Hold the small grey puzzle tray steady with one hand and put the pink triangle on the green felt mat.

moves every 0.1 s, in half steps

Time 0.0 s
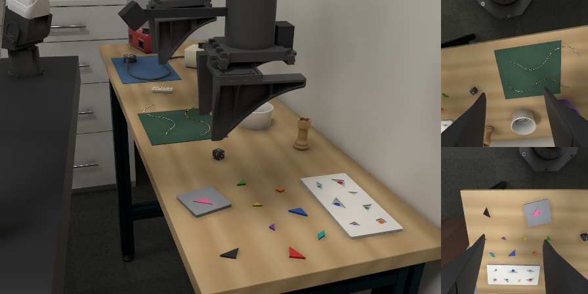C525 R499557391500600500477499597075 L474557469499600501477498597075

R500500500500500500460 L500500500500500500460
R498504504500502500460 L503504488496498498460
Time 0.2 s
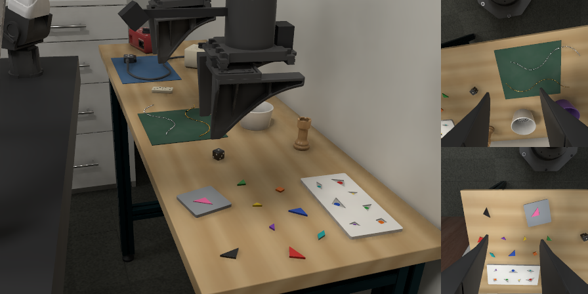C525 R499557391500600500477499597056 L474557469499600501477499597053

R499510510500506500460 L510510471490494495460
R497518516500510500480 L516518447481490487460
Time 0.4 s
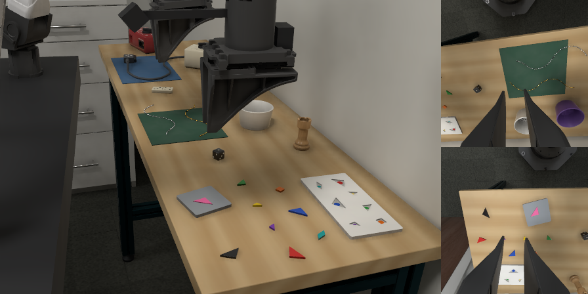C525 R499558392500600501479499598026 L475558467500600498475502597024

R496526524498514500500 L520526424475484482476
R496534528498518502500 L523530410468482480500
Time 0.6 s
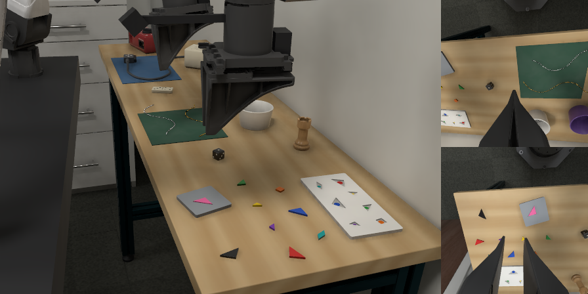C525 R499560395500600500484500599025 L478562458508599489470513594000

R496540530498520502500 L527530404466480479500
R496540528498520500500 L527530404464480477500
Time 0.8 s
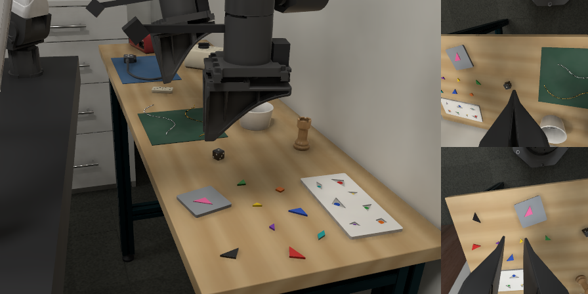C525 R499564398500600500491500600025 L481565449516596479465526590000

R494540529498518500500 L527530406466480477500
R494542527498518500500 L525534406466482479500
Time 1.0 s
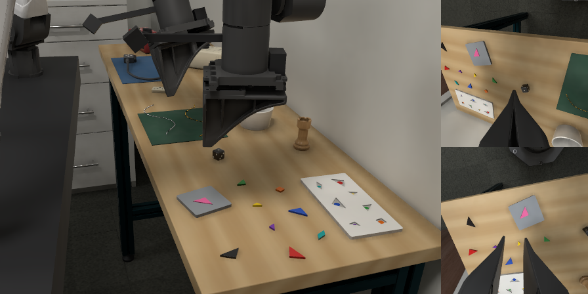C525 R498567400500600500497500600025 L483568440524592469462538584000

R494542523498518500500 L525538406466482479500
R496544520498520500500 L525548408464480479500
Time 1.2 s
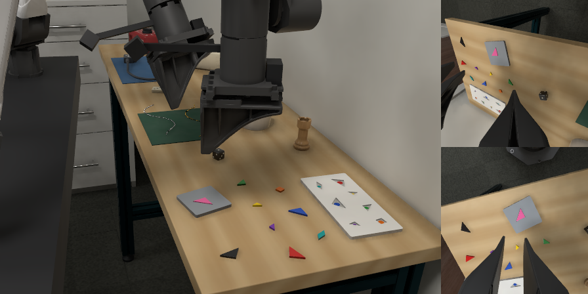C525 R498571403500600500503500600025 L486571431534586461460551577000

R498546520498520502500 L525558412466480479500
R497548516498520502500 L522568420468482480500
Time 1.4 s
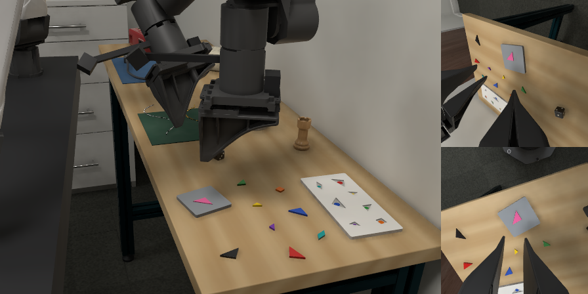C525 R498575405500600499509501600025 L489576423542578454460562567000

R497548512498520500500 L518574424468482480500
R497542508498516500500 L512574443471482482500
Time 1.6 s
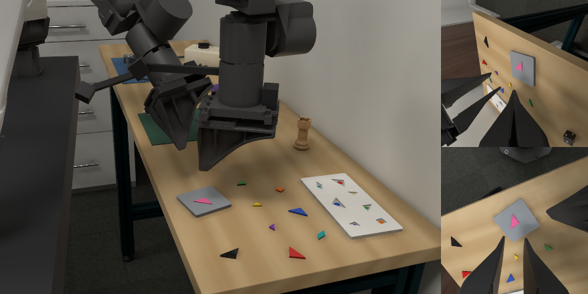C525 R497579406500600499516501599025 L491583416550570449460571558000

R498534506500512500500 L505564465477486486500
R498524502500508500500 L501544484485492491500
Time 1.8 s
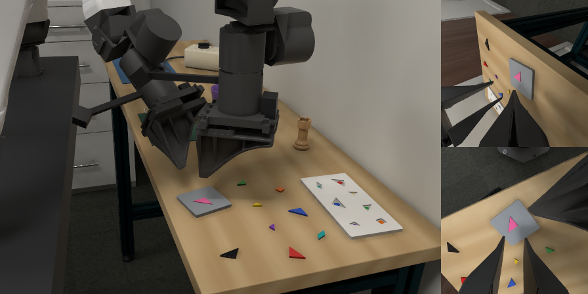C525 R498582406500600498518502598025 L491588413555564446461577551000

L500522494494496494500
L500510498
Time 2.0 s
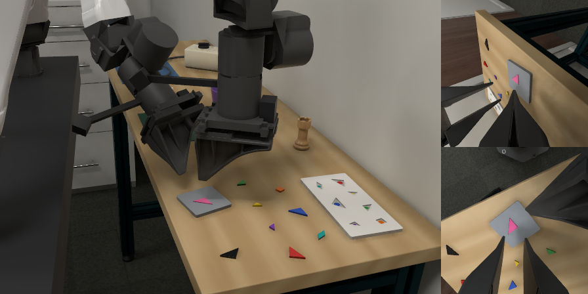C525 R497583406500600499520501598025 L491589413557562446462578549000

R498506500
hold
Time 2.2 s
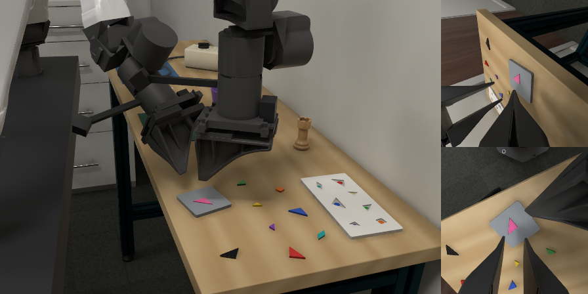C525 R497583406500600499519501598025 L491589413557561445462579549000

R498510498498502502500 L500512496500500502500
R498520496 L507518485498500502500
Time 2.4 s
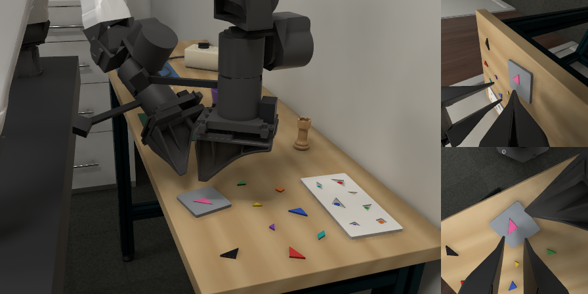C525 R498583406500600499521501598025 L492590412557562445462579549000

R496530498 L511524481496500502500
R496536498500500502500 L511528481494500500500
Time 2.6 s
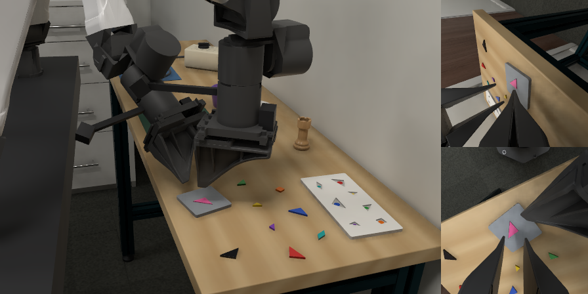C525 R497585406499600499520501598025 L492592411556562445461579548000

R498536498500502502500 L507526485
R498534498 L503524492
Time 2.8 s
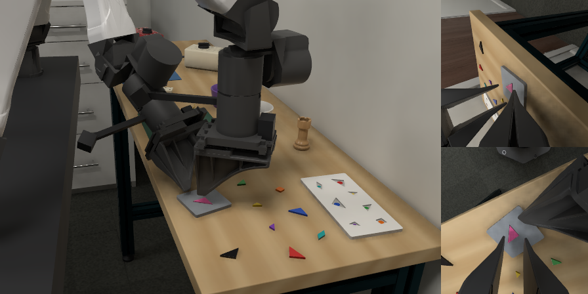C525 R497589406499600499521501598025 L493595410556561444461579547000

R498528498 L490536507504500506500
R498524498 L474560522513500515500
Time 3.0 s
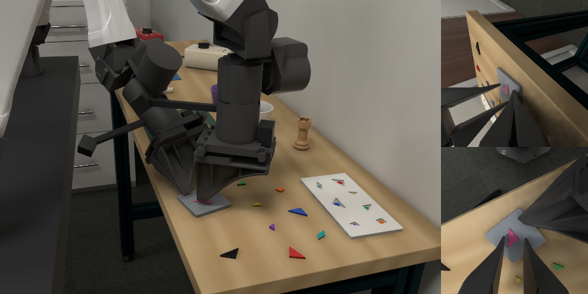C525 R497592406499600499521501598025 L493597410556561445461579547000

R500518498 L466566527517502517500
R498512498 L466568527517500519500
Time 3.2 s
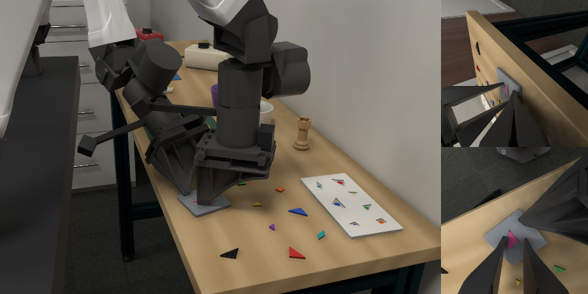C525 R497593406499600499521501598025 L493597411557561445461579548000

R498508498498500502500
hold
hold
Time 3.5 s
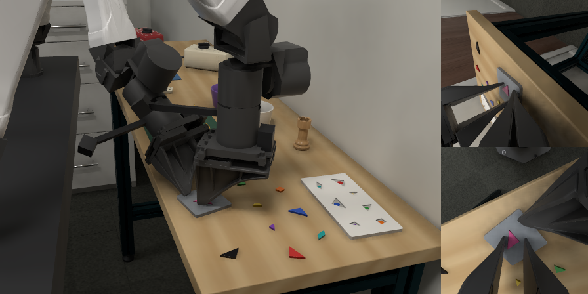C525 R497593406499600499521501598025 L493597410556561445460579547000

R498510498500502502497
hold
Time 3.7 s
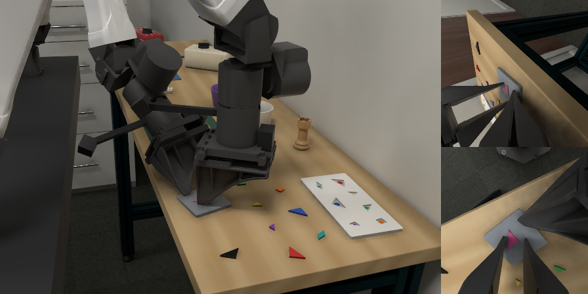C525 R497593406499600499521501598022 L493597410556561445460579547000

R496510496498500502497
L466568529
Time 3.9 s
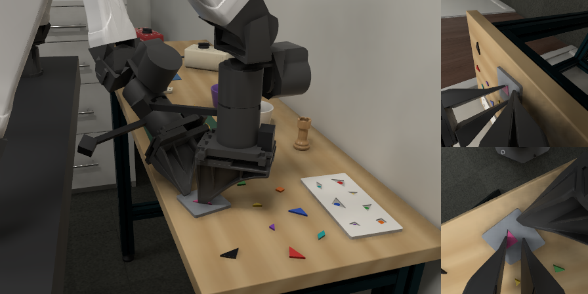C525 R497593406499600500521501598019 L493597410556561445460579547000

R498510494498500502497
hold
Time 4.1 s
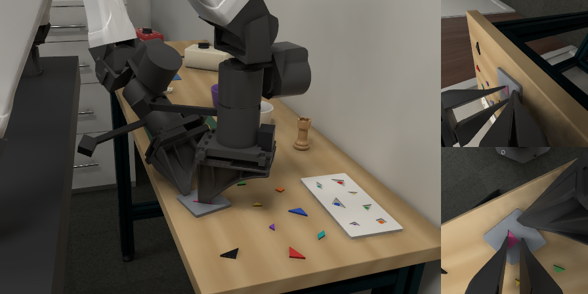C525 R497593406499600500521501598016 L493597410556561445460579547000

R496510496498500502497
hold
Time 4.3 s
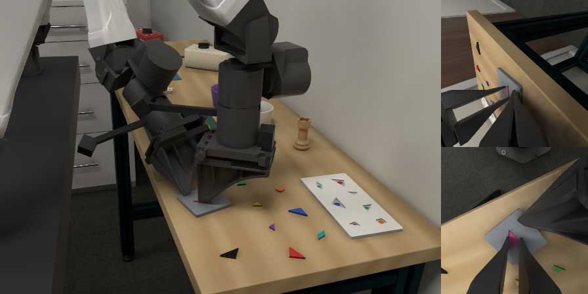C525 R497593406499600499521501598014 L493597410556561445460579547000

R498510496498502502497
hold
hold
R498510498498500502496
R498510498498500502508
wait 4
R500502500500500500500
R502494502500500498500
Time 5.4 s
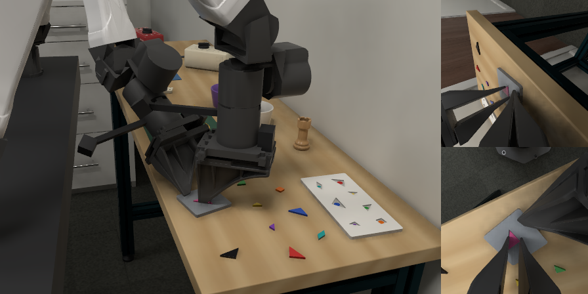C525 R497592406499600499520501598013 L493597410556561445460579547000

R504486502
R504478502
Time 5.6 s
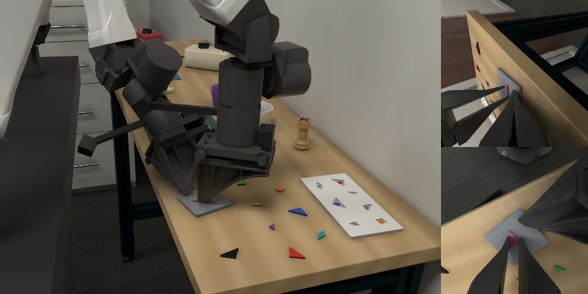C525 R497592406498600499520502598013 L493597410556561445460579547000

R506466504
R506458504
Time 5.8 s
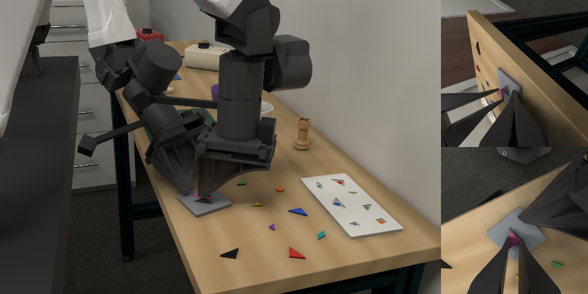C525 R497589406498600499521502598013 L493597410556561445460579547000

R506468504
hold
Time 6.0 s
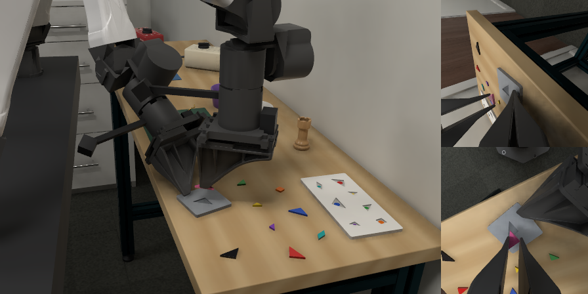C525 R498586406499600499521501598013 L493597410556561445460579547000

R500494502
hold
R504492502
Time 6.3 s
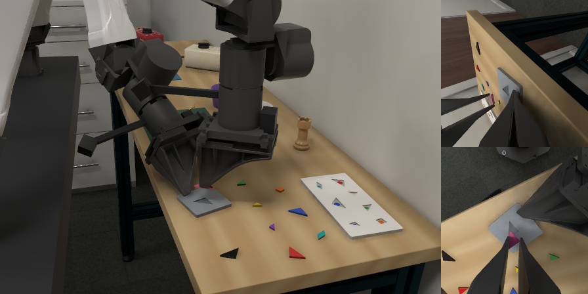C525 R497586406499600499521501598013 L493597410556561445460579547000

R513478507
R525458516
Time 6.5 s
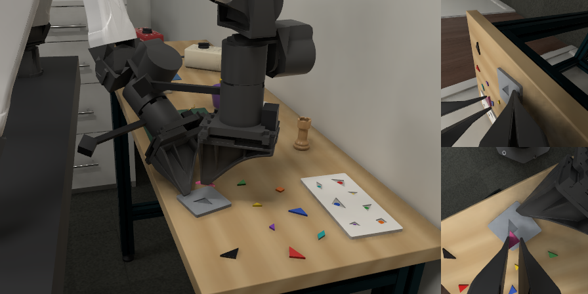C525 R498585406499600499520501598013 L493597410556561445460579547000

R540436529502506498500
R546424547500510500500
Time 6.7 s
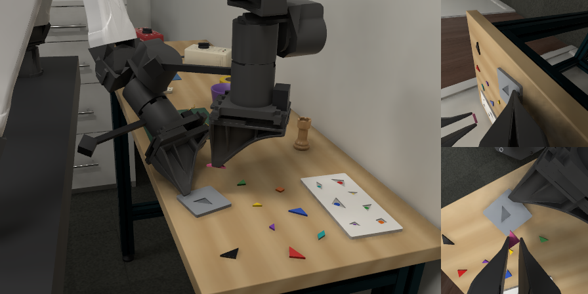C525 R503577410500600500523500597013 L493597410556561445460579547000

R543428563498516502500
R532440580498518502500
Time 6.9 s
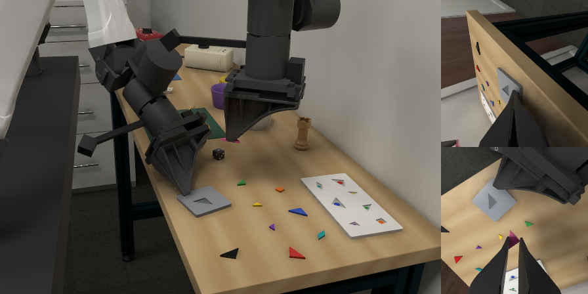C525 R507570416500600500528500596013 L493597410556561445460579547000

R513462595498518502500
R498480606498518502500
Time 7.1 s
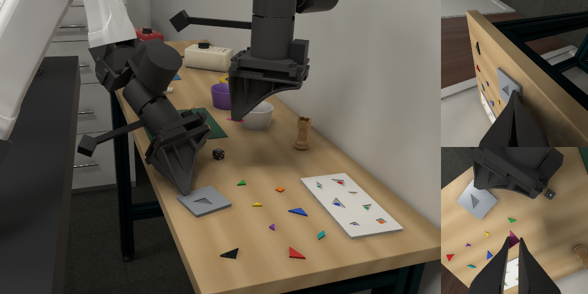C525 R508567423499600500532500595013 L493597410556561445460579547000

R482502610498518500500
R472518608498520500500
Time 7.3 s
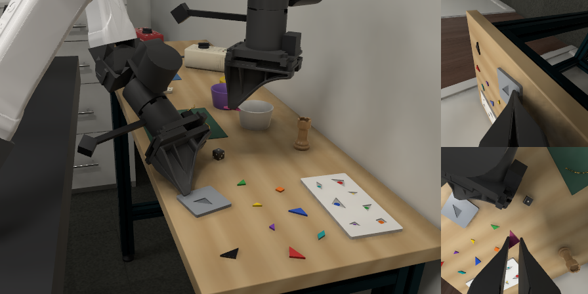C525 R506567436499600500539501592013 L493597410556561445460579547000

R464534603500520500500
R461544599500520500500
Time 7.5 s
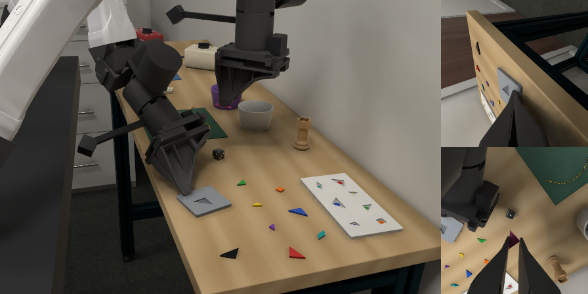C525 R503570446499600500545500589013 L493597410556561445460579547000

R455550594498520500500
R453554592498518500500
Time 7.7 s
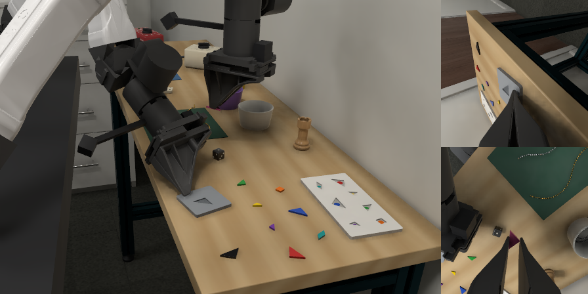C525 R500574452499600499549501587013 L493597410556561445460579547000

R453560588498518502500
R454562582500518500500
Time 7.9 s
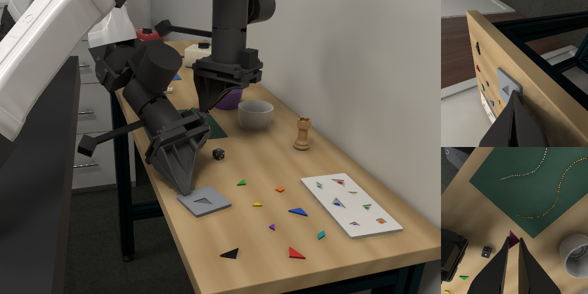C525 R495579460499600499554501584013 L493597410556561445460579547000

R463556567500516500500
R474544550500512500500
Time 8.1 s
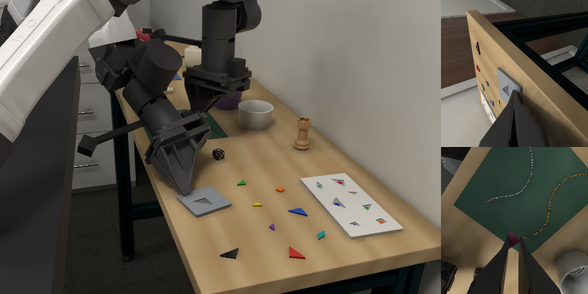C525 R491584467499600499559501581013 L493597410556561445460579547000

R486526531
R493514515
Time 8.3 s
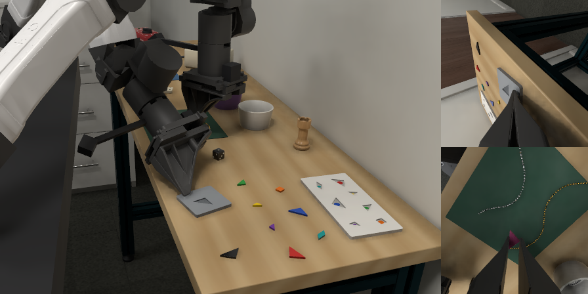C525 R490587470499600499561501579013 L493597410556561445460579547000

hold
hold
R502520498
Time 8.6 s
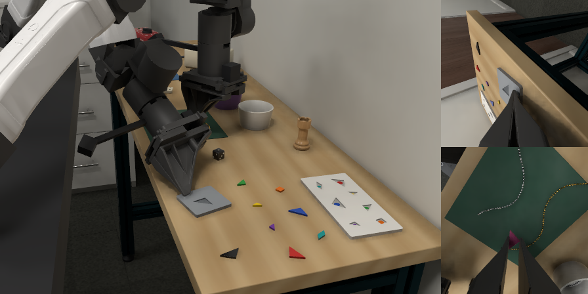C525 R490587471499600499561501579013 L493597410556561445460579547000

R502534494498502500500
R498542494
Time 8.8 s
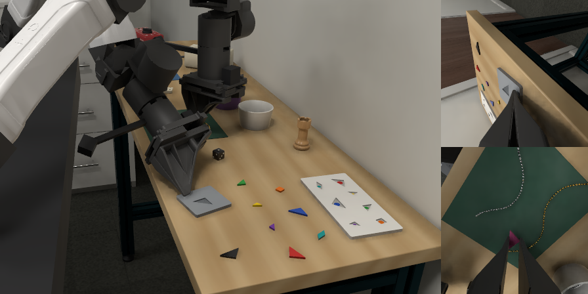C525 R490588471499600500561501579013 L493597410556561445460579547000

R498538494
R498536494496500502500
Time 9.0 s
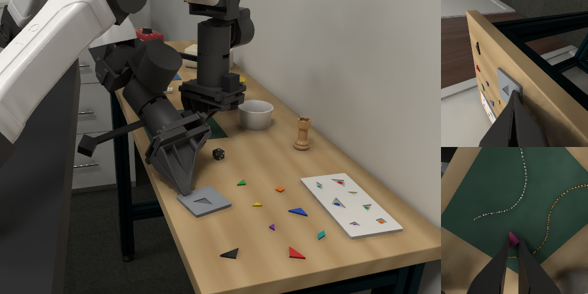C525 R490592470499600499562501579013 L493597410556561445460579547000

R497536490494500502500
R497538490
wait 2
R500520496496500500512
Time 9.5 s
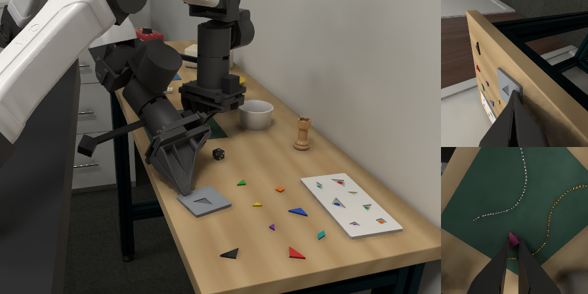C525 R490593470499600499562501579013 L493597410556561445460579547000

R500508500498500500500
R504506500500500500500
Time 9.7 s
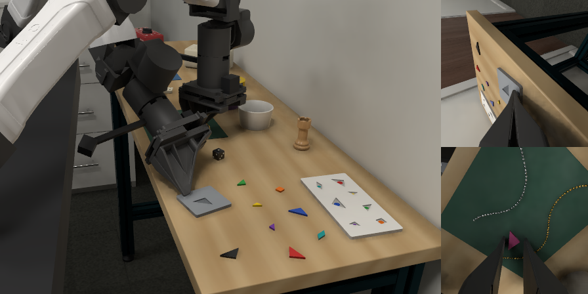C525 R489592470499600499561501579025 L493597410556561445460579547000

R504504500
R500488500
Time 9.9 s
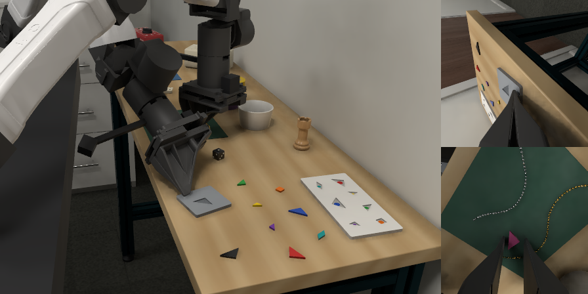C525 R490592470499600499561501579025 L493597410556561445460579547000

R500468496 L468562527517502517500
R495438492 L481532515509500509500
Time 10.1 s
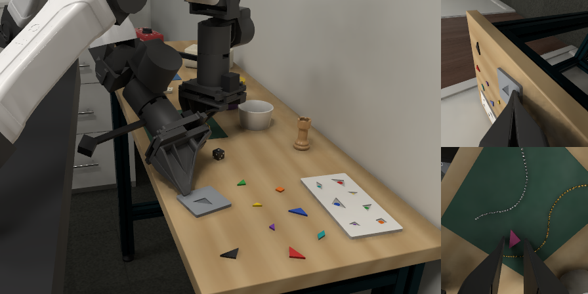C525 R490591470498600499561502579025 L493597410556561445460579547000

R493412488 L492500503502500502500
R493398485 L490474501502500500500
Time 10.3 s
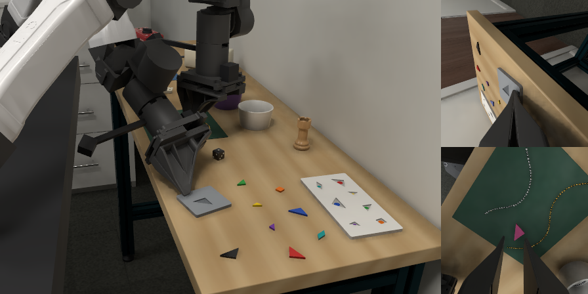C525 R489584468498600498561503579025 L493596410556561444461579546000

R489404485 L482450499
R493436486 L476420496
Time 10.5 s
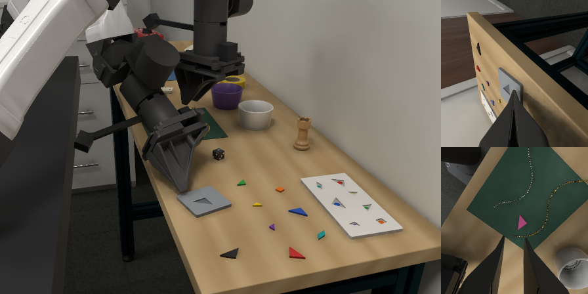C525 R488575467499600499561502579025 L491594410556563445460578548000

L477400490
R498492498 L475402492
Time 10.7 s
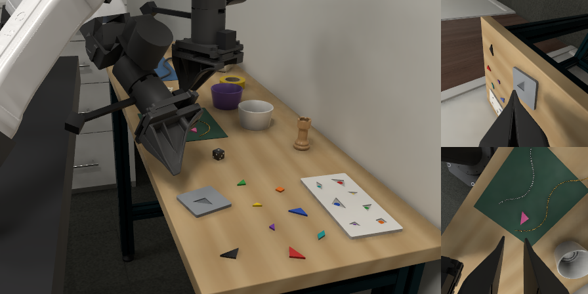C525 R487572466499600499561502579025 L489585409556562445461579548000

L471420494
L478456498500500502500
